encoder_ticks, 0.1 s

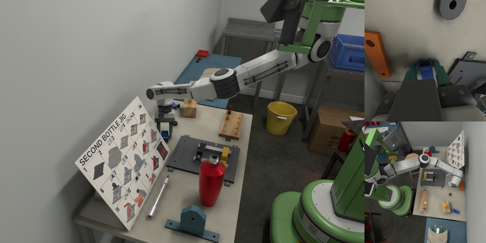R joints -42 72 104 56 -71 -77 49, 874 140 18, -8 23 -97, -94 -34 0, 46. Torso joints 496. Base. Camera 530 1092 797, 22 -79 -57, -96 -29 4
1571,2865,3231,2685,1245,1168,2602,46,496,0,0,2048

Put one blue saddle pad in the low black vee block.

1570,2864,3232,2687,1246,1168,2601,6,496,0,0,2048
